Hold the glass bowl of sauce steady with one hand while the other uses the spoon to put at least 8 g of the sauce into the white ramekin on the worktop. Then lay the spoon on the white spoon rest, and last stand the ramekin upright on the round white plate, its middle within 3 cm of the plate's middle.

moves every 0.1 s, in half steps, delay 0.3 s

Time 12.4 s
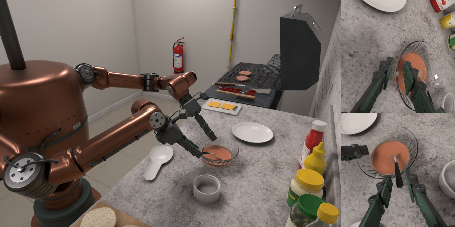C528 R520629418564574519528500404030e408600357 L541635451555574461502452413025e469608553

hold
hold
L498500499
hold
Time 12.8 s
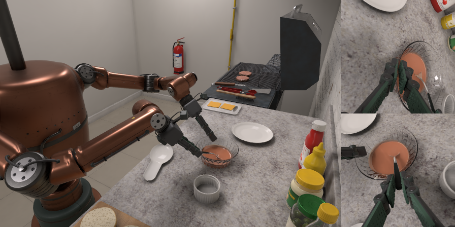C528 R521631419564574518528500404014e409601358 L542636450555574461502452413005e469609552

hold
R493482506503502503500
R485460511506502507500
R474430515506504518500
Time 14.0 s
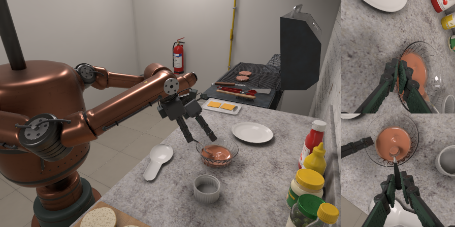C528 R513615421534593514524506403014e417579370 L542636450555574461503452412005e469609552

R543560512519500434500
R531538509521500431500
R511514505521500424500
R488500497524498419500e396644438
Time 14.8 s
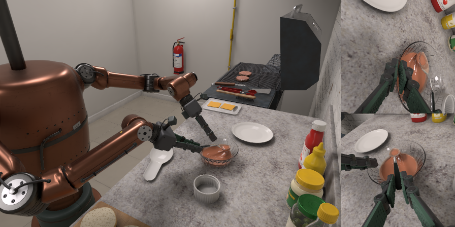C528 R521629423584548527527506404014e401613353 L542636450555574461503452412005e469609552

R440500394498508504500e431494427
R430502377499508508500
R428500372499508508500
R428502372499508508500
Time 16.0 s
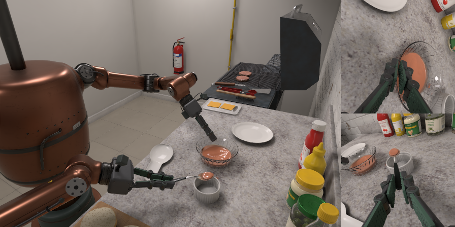C528 R494630379591538519518506402014e359621324 L542636450555574461503452412005e469609552

hold
R500498500
hold
R499498502509502504500
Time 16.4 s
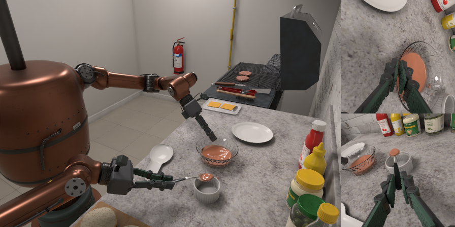C528 R494630378590538519518506402014e359621324 L542636450555574461503452412005e469609552

R501494509536512513500
R500490515567522526500
R502484520595532538500
R505480519611538545500
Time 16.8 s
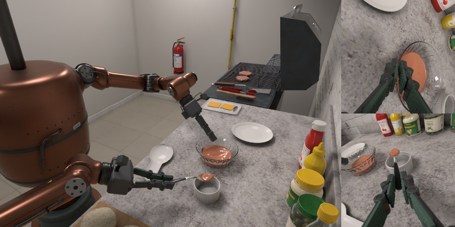C528 R494630379590539519517507402014e359620324 L542636450555574461503452412005e469609552

R508476512619542548500
R512476503620542549500
R517478492622542550500
R517482485619540548500
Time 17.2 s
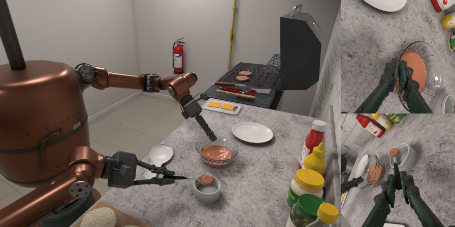C528 R494627382584547527490563423014e363626329 L542636450555574461503452412005e469609552

R517488481608538543500
R514492482586530534500
R508498486552520520500
hold
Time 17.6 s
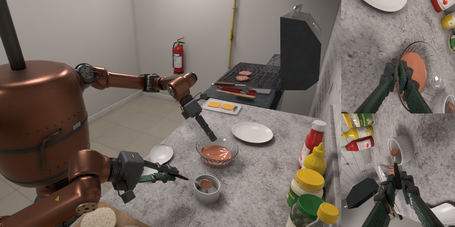C528 R497624381578546542454588489014e369632337 L542636450555574461503452412005e469609552

hold
hold
hold
hold
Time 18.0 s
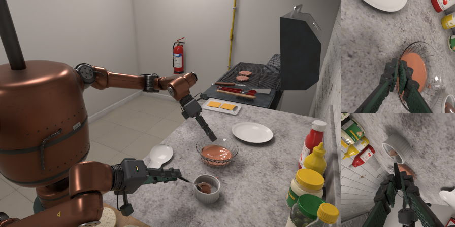C528 R498623378577542547443580521014e371636340 L542636450555574461503452412005e469609552

hold
hold
hold
hold
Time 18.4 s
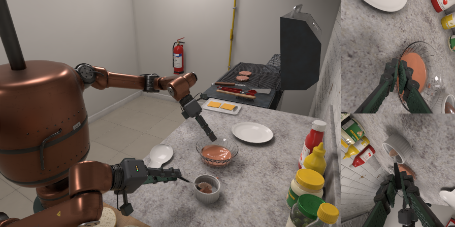C528 R498623378578542547444580521014e371636340 L542636450555574461503452412005e469609552

hold
R500492500478486495500
R499486502453472489500
R499478502423454481500
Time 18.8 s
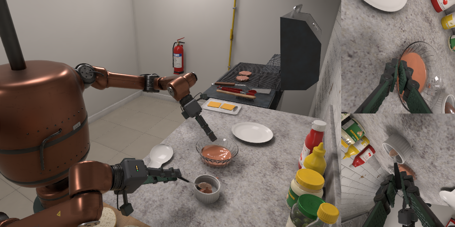C528 R498623378578542547444580521014e371636340 L542636450555574461503452412005e469609552

R498476504406444475500
R497474501396438473500
R499472502394436473500
R501472507395436475500
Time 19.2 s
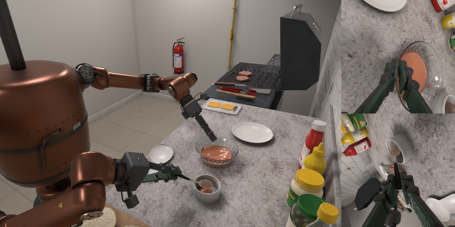C528 R498621379573551546450585486014e373630337 L542636450555574461503452412005e469609552

R506468522401438478500
R517462557418444489500
R530458598438452504500
R541454628453460515500
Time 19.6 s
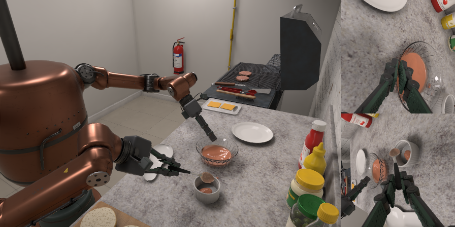C528 R499616380566566535481560422014e380613332 L542636450555574461503452412005e469609552

R546454643457466519500
R547460646459468520500
R544474638461470520500
R534514604471476522500
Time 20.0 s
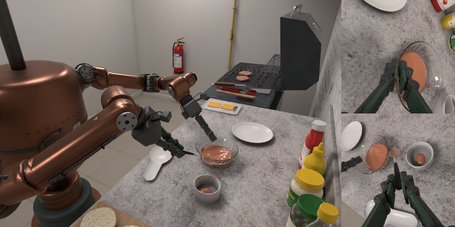C528 R504609397556579526508526404014e396595338 L542636450555574461503452412005e469609552

R524552560480486522500
R515574521490496519500
R511572505
R520566504504500486500e494560489
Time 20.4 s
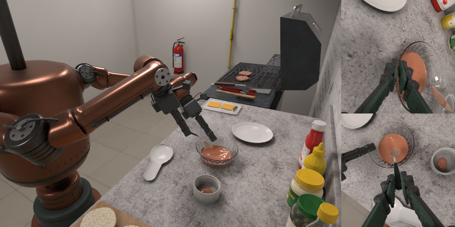C528 R511607419540590515523506403014e414576362 L542636450555574461502452412005e469609552

R532566507510500461500
R543568512518500442500
R545560512521500435500
R530538511521500431500
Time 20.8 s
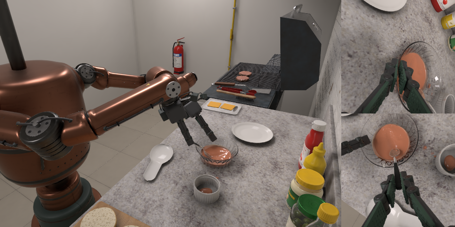C528 R515620421538592513523504403014e418579370 L542636450555574461502452412005e469609552

R509512504523500425500
R488500497524498419500
R473502491524498423500
R467504475516500446500
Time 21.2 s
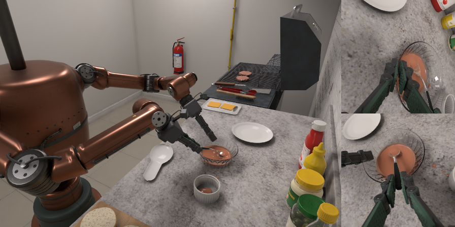C528 R522629423570568522525506403014e409599358 L542636450555574461502452412005e469609552

R462500456
R453496421502506494500
R440500396498508504500
R430502377499508508500
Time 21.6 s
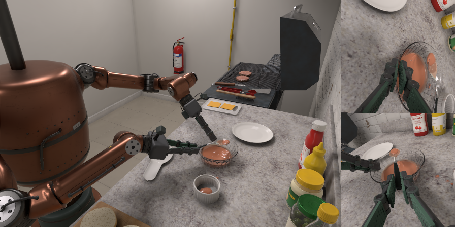C528 R518630421590532529528507404014e392622348 L542636450555574461502452412005e469609552

R428502372499508508500e411476417
R428502372499508508500e408468420
R430500377498508506500e409466429
R442500397498508506500e421470445
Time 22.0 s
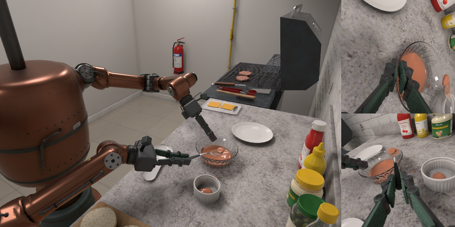C528 R507630403591534525524507403014e379624338 L542636450555574461502452412005e469609552

R457500423
R475502457500504504500
hold
hold
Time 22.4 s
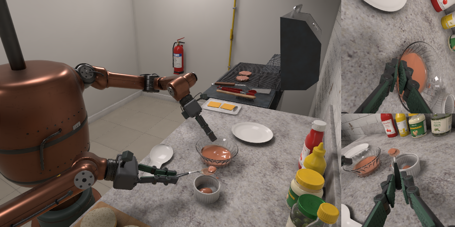C528 R496630382591537520519506402014e363619324 L542636450555574461502452412005e469609552

hold
R500498500
hold
hold
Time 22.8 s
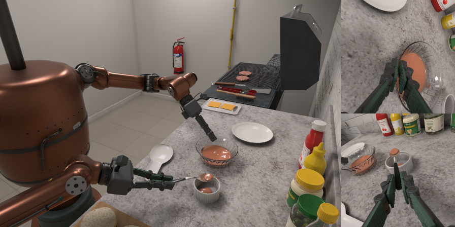C528 R494630378590539519518507402014e359617322 L542636450555574461502452412005e469609552

hold
R500498500504502502500
R500496506530510511500
R500490515560520523500
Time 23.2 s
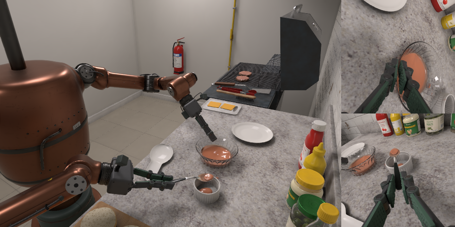C528 R494630378590539519518507402014e359617322 L542636450555574461502452412005e469609552

R502484520591530536500e525532528
R504478521609536544500e532534533
R508476512619540548500
R511476505620542549500
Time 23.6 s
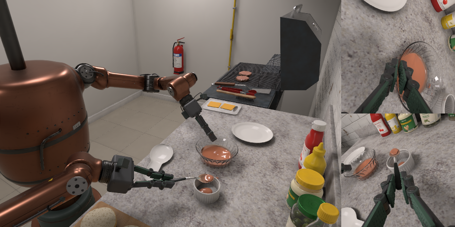C528 R494630379589541520512523403014e360619323 L542636450555574461502452412005e469609552

R516478494620542549500
R518480488619542548500
R517486481609538544500
R515492480593532537500
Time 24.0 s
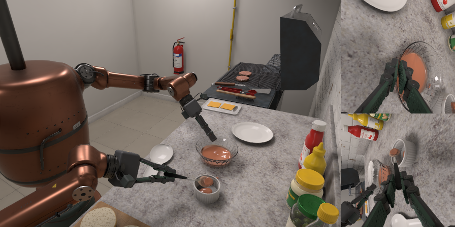C528 R495625382581548534472582449014e366625329 L542636450555574461502452412005e469609552

R509496484560522523500
R505498493
hold
R499500502500500500500
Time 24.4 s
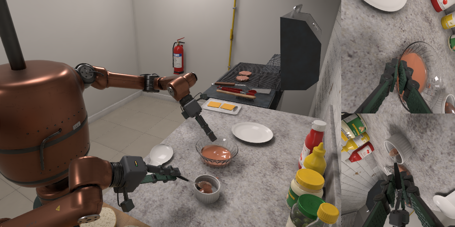C528 R498623379577544547445582514014e369631335 L542636450555574461502452412005e469609552

hold
hold
hold
hold
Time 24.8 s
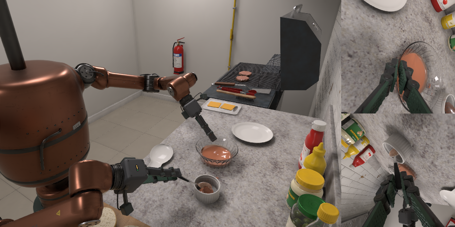C528 R498623379577543547443580521014e369632337 L542636450555574461502452412005e469609552

hold
hold
hold
R500492500478486495500
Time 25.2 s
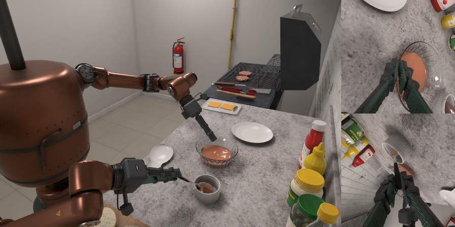C528 R498623378577543547443579521014e370632337 L542636450555574461502452412005e469609552

R499486502453470487500
R499478502424452479500
R497478503406444475500
R497476501397438472500
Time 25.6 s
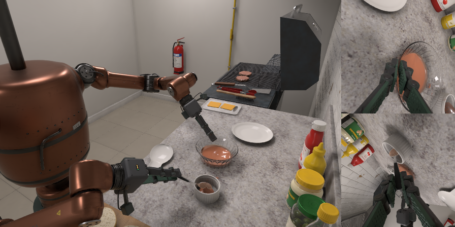C528 R499622379576544548444582514014e370632336 L542636450555574461502452412005e469609552

R499474502394436473500
R501472507396434473500
R507468520401436478500
R517464557419442492500
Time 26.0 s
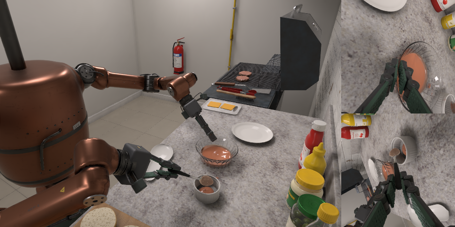C528 R498619379568559543463579450014e376618331 L542636450555574461502452412005e469609552

R531458596438452504500
R543454629453460515500
R546454643458466517500
R546460648459466520500e623396641
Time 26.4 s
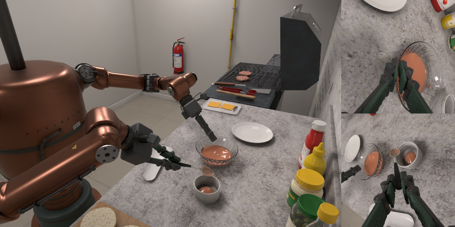C528 R500613385561573531499540408014e384602330 L542636450555574461502452412005e469609552

R543474640461470520500
R536514604471476522500
R524552560480488522500
R516574520490496519500
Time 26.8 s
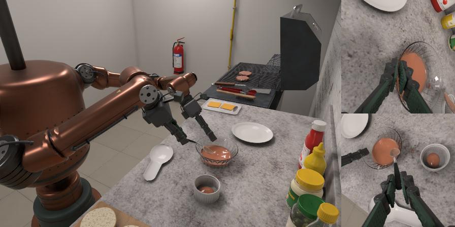C528 R507606406548584523515518403014e406582349 L542636450555574461502452412005e469609552

R511572505
R520566504503500488500
R531568509510500461500
R544566510516500442500
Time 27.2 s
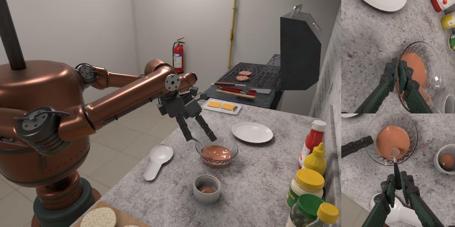C528 R513614421532594513524506403014e418574370 L542636450555574461502452412005e469609552

R544560510521500435500
R531536509523500431500
R509514504523500425500e418626422
R488500497524498419500
